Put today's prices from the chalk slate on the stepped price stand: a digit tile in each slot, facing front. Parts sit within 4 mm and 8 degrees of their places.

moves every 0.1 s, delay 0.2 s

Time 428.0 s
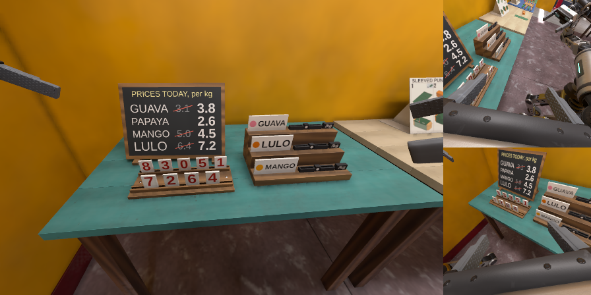C532 R557519293442556559567492574110e629545241 L437515304586548517521496402110e377546254 E508532

hold
B500500504
B500500514
B500500528
R499500500 L499500500 B500500542
B500500554
R499500501 L499500499 B500500564
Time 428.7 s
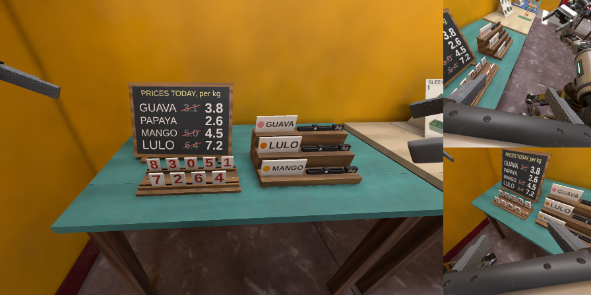C532 R557519293442556559567492574110e629545241 L437515304586548517521496402110e377546254 E508532

B500500571
B500500574
B500500575
B500500573
B500500568
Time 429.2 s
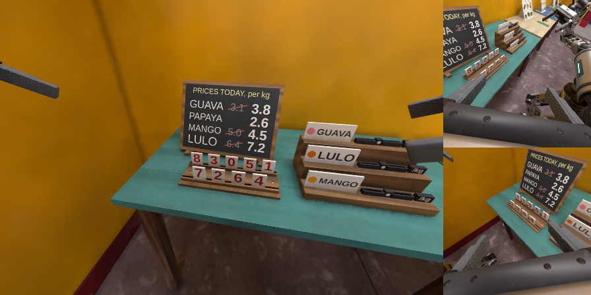C532 R557519293442556559567492574110e630545237 L437515304586548517521496402110e378547257 E508532

B500500560
B500500549
B500500537
R501500499 B500500524
L501500501
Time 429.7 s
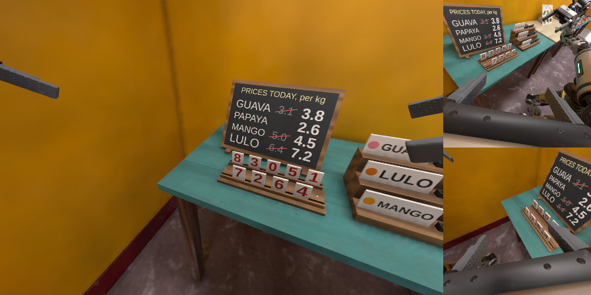C532 R557519293442556559567492574110e630545240 L437515304586547517521497402110e377547255 E508532

hold
hold
hold
hold
E492499
E469498
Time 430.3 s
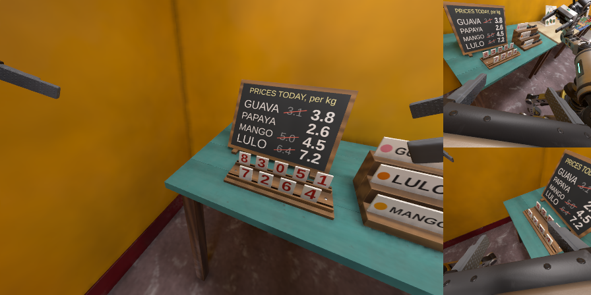C532 R557519293442556559567492574110e630545241 L437515304586548517521496402110e377546254 E508532

E436496
E404494
E384492
E382492
E399493
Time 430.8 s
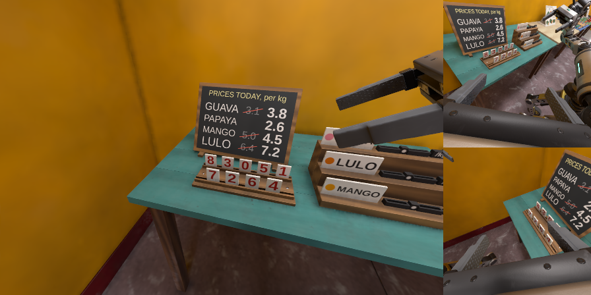C530 R526519309423556531532492594110e613546290 L412515271573548550558496419110e376547201 E484530

E432495
hold
hold
hold
hold
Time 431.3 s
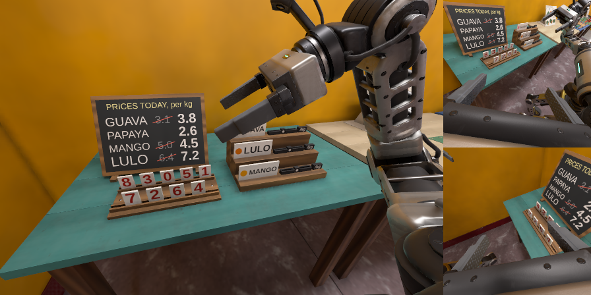C529 R501520312417556507503492600110e590546319 L402516242555548569579496439110e389547165 E467529

hold
hold
R491508505499504500460
R480516511499508499460
R471523517498512498460
R467526520497516498485
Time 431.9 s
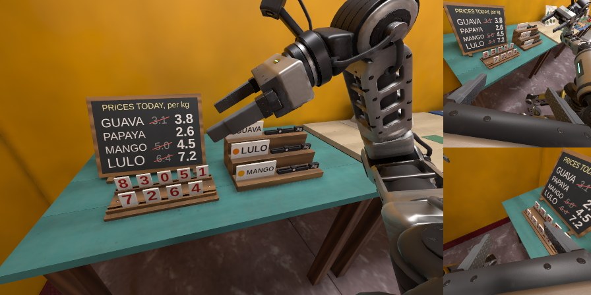C529 R495525315419557512510493599068e588546320 L402516242555548569580496439110e389548164 E467529

R467527520496519498500
R469526519497519498500
R471524518497519498500
R472523518497519498500
R473523517497519498500
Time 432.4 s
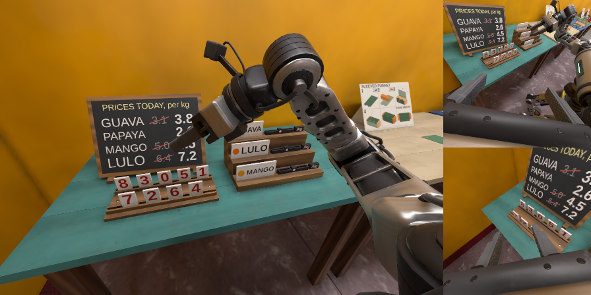C529 R480537324428561532539498592055e572548328 L402516242555548569580496439110e389547164 E467529

R474523517497520498500
R475522517497520498500
R475522516496519498500
R475523515496519498500
R475523515497519497500e465495501
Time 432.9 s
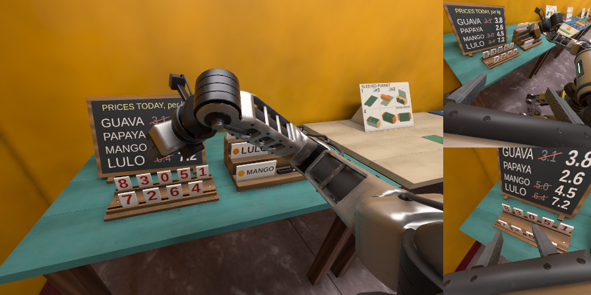C529 R464551334447567552571501571055e551551331 L402516242555548569580497439110e389547164 E467529

R474523516497519497500e470485502
R473524517497519498500e469482500
R471526517496518498500e467480498
R470527517496518498500e464483495
R470527519497517498500e463487492
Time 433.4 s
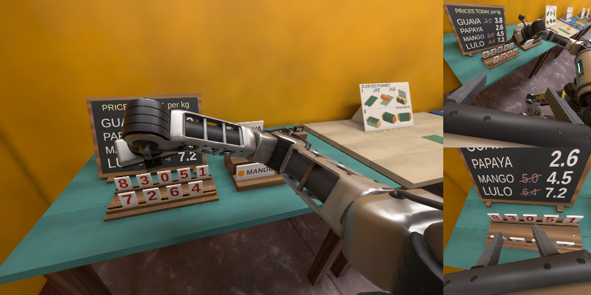C529 R449564342471573562591501542055e533545331 L402516242555548569580497439110e389548164 E467529

R471526519497514499500e466494490
R479519518498509499500e475499491
R487512515e488502495
R494506509
R498502503500500501500
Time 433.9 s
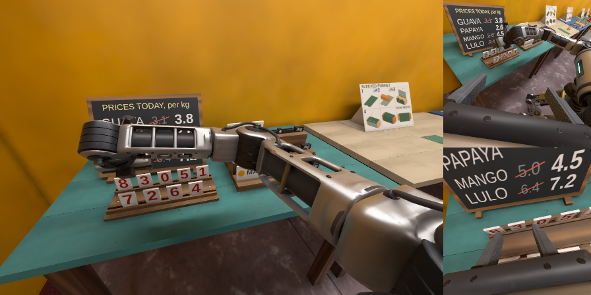C529 R439574351484575564597499525055e518542327 L402516242555548569580496439110e389548164 E467529

hold
hold
R498511505
R497522511
R497528514
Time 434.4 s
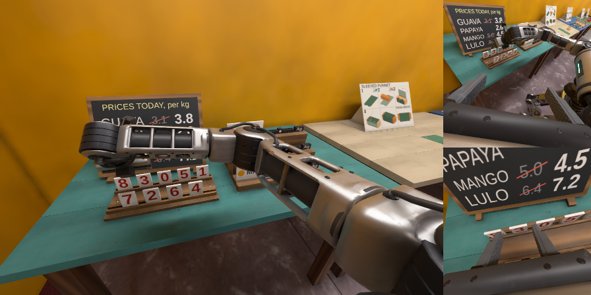C529 R438577353483575564597500525055e518543327 L402516242555548569580497439110e389547164 E467529

R497528514
R497525512
R497519510500500500460
R498511505500500500460
R499505501500500500460
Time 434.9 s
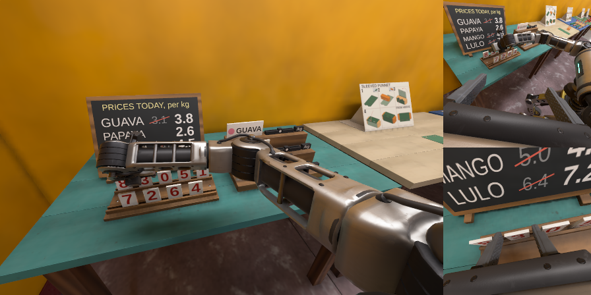C529 R436589359484575564597500525043e517548325 L402516242555548569580496439110e389547164 E467529

R500504500499500500490
R500504500499500500490
R500504500500500500490
hold
R500504500499500500500
hold
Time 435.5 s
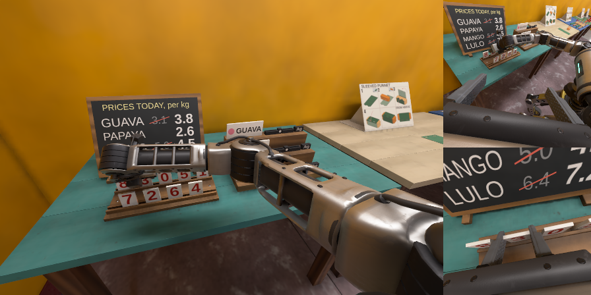C529 R436589360483574565597500525043e517549325 L402516242555548569580497439110e389547164 E467529

hold
R500495500
R500484500
R502468501
R504457502
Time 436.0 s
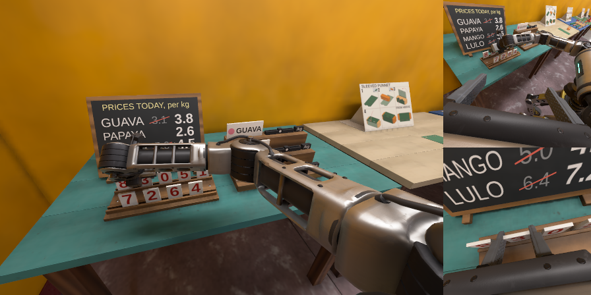C529 R436585359483575564597500525043e517547325 L402516242555548569579496439110e389547164 E467529

R509451504
R515450506
R523453510
R530457512
R535463515
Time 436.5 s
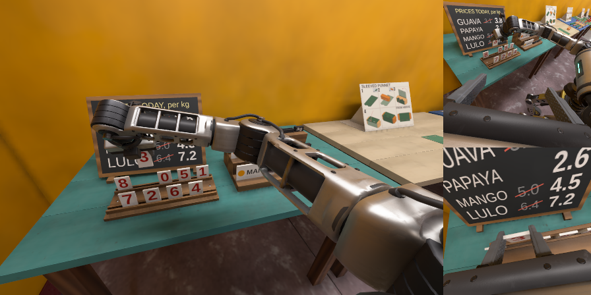C529 R444560363483575564597500525043e522536329 L402516242555548569579496439110e389547164 E467529

R539468516
R543474518
R546478519
R548483520
R548486520501500500500
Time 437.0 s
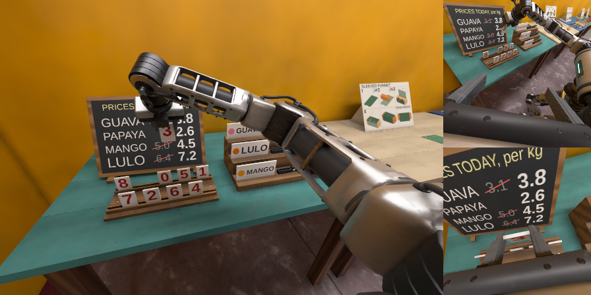C529 R464546371483575564597500525043e541530333 L402516242555548569579496439110e389547164 E467529

R548490520
R549492520
R549493521
R550493521
R550493521
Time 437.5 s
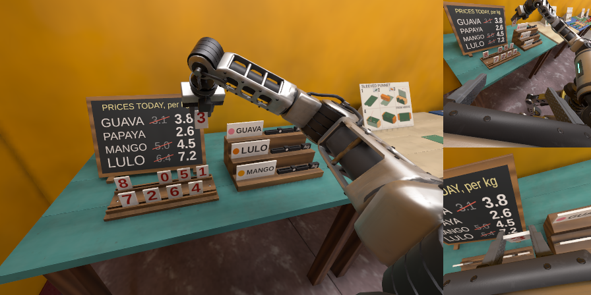C529 R492540383483575564597500525043e562530332 L402516242555548569579496439110e389547164 E467529

R550493520
R549493520
R549493520e529498487
R549493521
R550494521
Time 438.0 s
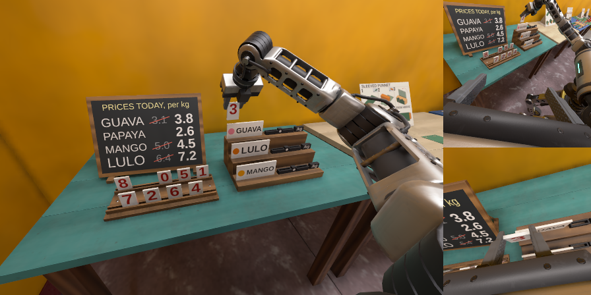C529 R519536394483575564597500525043e580531326 L402516242555548569579496439110e389548164 E467529

R550497520
R549500520
R547508520
R543517518
R533526513501501500500
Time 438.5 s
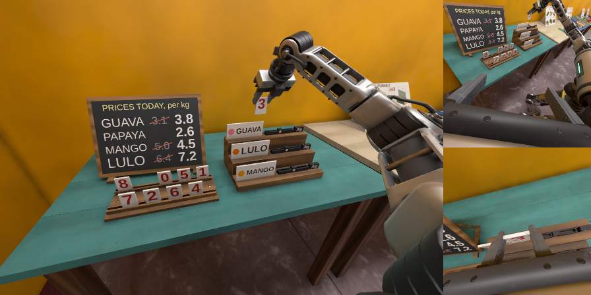C529 R542537404483575564597501525043e590532320 L402516242555548569579496439110e389548164 E467529

R521531508
R510528504
R503521501
R500512500
hold
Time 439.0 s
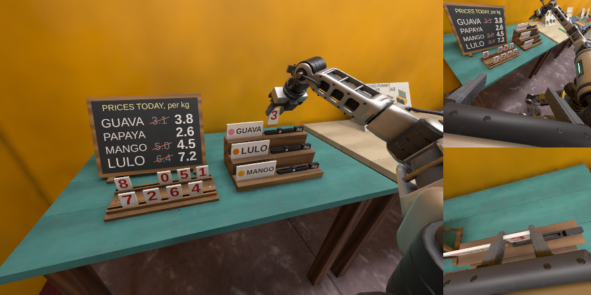C529 R553551408483574565597500525043e597535315 L402516242555548569580496439110e389548164 E467529

hold
hold
R500505500
R500510500
R500512499
R500511499
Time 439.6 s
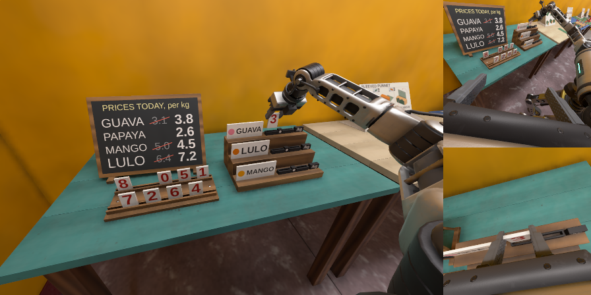C529 R553553408483574565597500525043e597535314 L402516242555548569580496439110e389548164 E467529

R500511500
R500510500
R500509500
R500508500
hold
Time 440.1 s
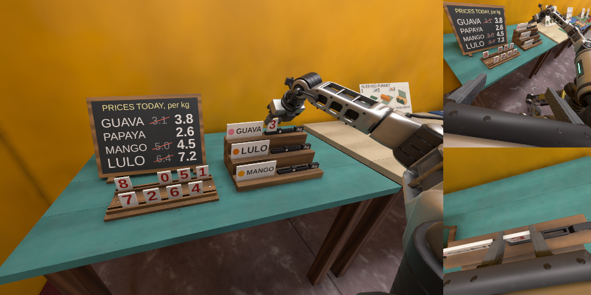C529 R553559408483574565597500525043e598536313 L402516242555548569580496439110e389548164 E467529

R500503500
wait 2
R500503500499500499512
hold
R500503500499500500500
hold
